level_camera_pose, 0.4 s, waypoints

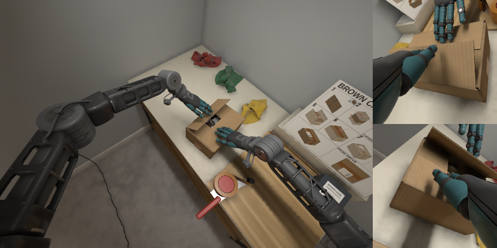R 211 680 233, 5 100 -5, -56 7 82, 30, tips 56 103 75, 27 143 97, 4 154 101, -18 144 98. L 16 633 402, -10 100 1, -99 -10 7, 31, tips 56 -104 75, 27 -145 95, 4 -155 100, -18 -145 97. Base. Head 10 62. Camera 1598, 0 88 47, 100 0 0
R553670308505600495444507582030t500500500i500500500m500500500r500500500 L504658351490600501401490507031t500500500i500500500m500500500r500500500 B500500500 E500500

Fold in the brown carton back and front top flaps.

R554673306507599490445513582016t501500500m499482516 L507668347488599501401488506028t499500500i499503503m501500501r500499499
